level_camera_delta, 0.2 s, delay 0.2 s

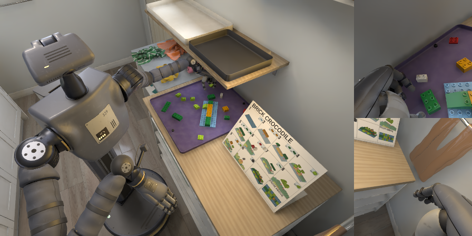R -117 772 298, 0 100 0, 92 0 -40, 96, tips 15 -12 123, 21 106 124, 4 106 125, -13 107 122, -28 104 102. L 154 899 1075, 5 96 -29, -98 -1 -21, 26, tips 15 -18 124, 15 -75 125, 7 -43 74, -10 -40 66, -21 -39 60. Base. Camera 976, -5 74 67, 100 7 0

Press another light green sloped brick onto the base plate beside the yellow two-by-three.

R500500500 L510501534501436499500t500500500i500499500m500500500r500500500l500500500
